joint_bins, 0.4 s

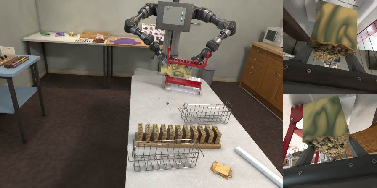R joints 68 24 -104 96 -29 -7 -116, 475 10 196, 5 66 -75, -100 8 0, 78. L joints 76 44 -116 92 -25 21 -135, 489 195 198, -5 -68 -73, 100 -8 0, 78. Torso joints 897. Base. Camera 2264 77 750, -88 -14 -44, -19 98 7

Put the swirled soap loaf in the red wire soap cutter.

124 95 133 103 126 120 139 152 135 138 119 99 119 165 102 152 128 128 128 128
